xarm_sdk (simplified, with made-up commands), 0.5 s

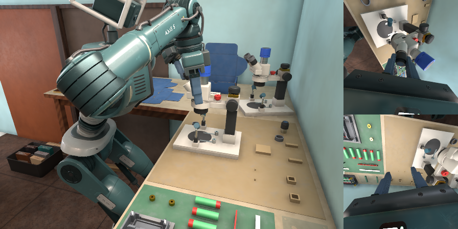R 330 -245 254, 17 2 -98, -13 99 0, 54. L 294 -13 251, 42 -49 -76, 66 -40 63, 27. Base. Camera 325 -852 472, -9 91 -41, 100 10 -1
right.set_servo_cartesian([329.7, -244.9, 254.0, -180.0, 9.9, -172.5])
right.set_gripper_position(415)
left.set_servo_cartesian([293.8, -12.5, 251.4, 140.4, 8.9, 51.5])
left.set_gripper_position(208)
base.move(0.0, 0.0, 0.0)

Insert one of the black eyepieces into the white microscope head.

left.set_servo_cartesian([297.6, -13.2, 246.8, 140.2, 8.9, 51.4])
left.set_gripper_position(300)
base.move(-0.1, 0.1, 0.0)
